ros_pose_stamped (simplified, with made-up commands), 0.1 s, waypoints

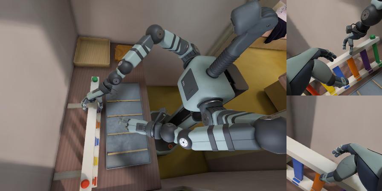R 648 82 1063, 10 50 -86, 99 0 11, 63, tips 13 1 104, 19 77 105, 6 77 105, -8 34 56. L 475 183 1133, 28 -46 -85, -95 1 -32, 62, tips 13 -2 104, 20 -76 105, 5 -77 105, -8 -34 55. Base. Camera 546 391 1727, -22 -49 -84, -98 11 19
right_pose: {position: {x: 0.6485, y: 0.0818, z: 1.0627}, orientation: {x: -0.674, y: -0.690, z: -0.221, w: 0.145}}
right_gripper: {position: 0.0630}
right_thumb: {thumb_x: 0.0126, thumb_y: 0.0014, thumb_z: 0.1044}
right_index: {index_x: 0.0195, index_y: 0.0772, index_z: 0.1052}
right_middle: {middle_x: 0.0056, middle_y: 0.0768, middle_z: 0.1055}
right_ring: {ring_x: -0.0082, ring_y: 0.0337, ring_z: 0.0559}
left_pose: {position: {x: 0.4747, y: 0.1826, z: 1.1328}, orientation: {x: 0.649, y: -0.709, z: 0.272, w: 0.054}}
left_gripper: {position: 0.0620}
left_thumb: {thumb_x: 0.0126, thumb_y: -0.0019, thumb_z: 0.1044}
left_index: {index_x: 0.0198, index_y: -0.0763, index_z: 0.1055}
left_middle: {middle_x: 0.0050, middle_y: -0.0768, middle_z: 0.1051}
left_ring: {ring_x: -0.0081, ring_y: -0.0339, ring_z: 0.0554}
base: {forward: 0.0000, left: 0.0000, turn_left: 0.000}

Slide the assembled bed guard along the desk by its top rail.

right_pose: {position: {x: 0.5879, y: -0.0140, z: 1.0999}, orientation: {x: -0.672, y: -0.691, z: -0.222, w: 0.147}}
right_gripper: {position: 0.0628}
right_thumb: {thumb_x: 0.0130, thumb_y: 0.0010, thumb_z: 0.1044}
right_index: {index_x: 0.0195, index_y: 0.0777, index_z: 0.1053}
right_middle: {middle_x: 0.0057, middle_y: 0.0766, middle_z: 0.1054}
right_ring: {ring_x: -0.0088, ring_y: 0.0336, ring_z: 0.0553}
left_pose: {position: {x: 0.4747, y: 0.1825, z: 1.1336}, orientation: {x: 0.649, y: -0.709, z: 0.270, w: 0.055}}
left_gripper: {position: 0.0624}
left_thumb: {thumb_x: 0.0130, thumb_y: -0.0021, thumb_z: 0.1044}
left_index: {index_x: 0.0198, index_y: -0.0759, index_z: 0.1054}
left_middle: {middle_x: 0.0048, middle_y: -0.0763, middle_z: 0.1051}
left_ring: {ring_x: -0.0081, ring_y: -0.0340, ring_z: 0.0550}
